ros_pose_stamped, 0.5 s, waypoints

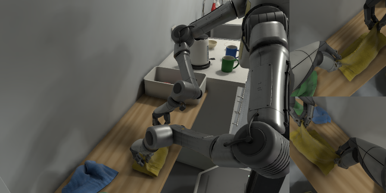R 421 220 81, -9 6 -99, 96 27 -7, 0, tips 18 49 132, 27 60 135, 6 58 135, -11 54 131. L 425 426 80, -8 -7 -99, -96 26 6, 0, tips 18 -48 133, 29 -57 135, 5 -57 136, -11 -51 131. Camera 139 1014 818, 35 -77 -54, -92 -38 -6
right_pose: {position: {x: 0.4206, y: 0.2198, z: 0.0808}, orientation: {x: -0.603, y: -0.796, z: 0.002, w: 0.055}}
right_gripper: {position: 0.0000}
right_thumb: {thumb_x: 0.0184, thumb_y: 0.0489, thumb_z: 0.1321}
right_index: {index_x: 0.0270, index_y: 0.0603, index_z: 0.1350}
right_middle: {middle_x: 0.0059, middle_y: 0.0583, middle_z: 0.1348}
right_ring: {ring_x: -0.0115, ring_y: 0.0543, ring_z: 0.1314}
left_pose: {position: {x: 0.4254, y: 0.4257, z: 0.0803}, orientation: {x: 0.607, y: -0.793, z: 0.000, w: 0.053}}
left_gripper: {position: 0.0000}
left_thumb: {thumb_x: 0.0182, thumb_y: -0.0480, thumb_z: 0.1327}
left_index: {index_x: 0.0286, index_y: -0.0575, index_z: 0.1351}
left_middle: {middle_x: 0.0053, middle_y: -0.0567, middle_z: 0.1356}
left_ring: {ring_x: -0.0110, ring_y: -0.0515, ring_z: 0.1314}

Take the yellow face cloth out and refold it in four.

right_pose: {position: {x: 0.4392, y: 0.2158, z: 0.0617}, orientation: {x: -0.603, y: -0.796, z: 0.002, w: 0.055}}
right_thumb: {thumb_x: 0.0214, thumb_y: 0.0745, thumb_z: 0.1182}
right_index: {index_x: 0.0218, index_y: 0.0433, index_z: 0.1278}
right_middle: {middle_x: 0.0057, middle_y: 0.0493, middle_z: 0.1302}
right_ring: {ring_x: -0.0115, ring_y: 0.0542, ring_z: 0.1314}
left_pose: {position: {x: 0.4462, y: 0.4214, z: 0.0613}, orientation: {x: 0.607, y: -0.793, z: 0.000, w: 0.053}}
left_thumb: {thumb_x: 0.0211, thumb_y: -0.0753, thumb_z: 0.1179}
left_index: {index_x: 0.0214, index_y: -0.0408, index_z: 0.1275}
left_middle: {middle_x: 0.0061, middle_y: -0.0463, middle_z: 0.1301}
left_ring: {ring_x: -0.0110, ring_y: -0.0519, ring_z: 0.1314}
